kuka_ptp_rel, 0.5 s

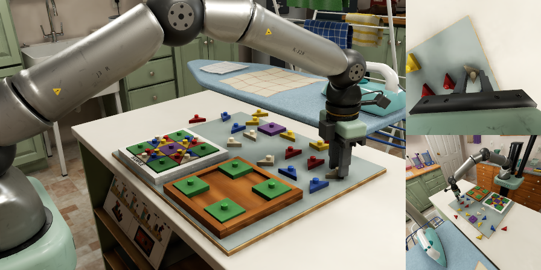R joints 13 59 -5 59 5 62 2, 695 -187 37, 1 0 -100, -35 -94 0, 28. Torso joints 540. Base. Camera 35 -686 473, 49 78 -40, 83 -56 -7

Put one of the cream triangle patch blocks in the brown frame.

GRIP(0.0)
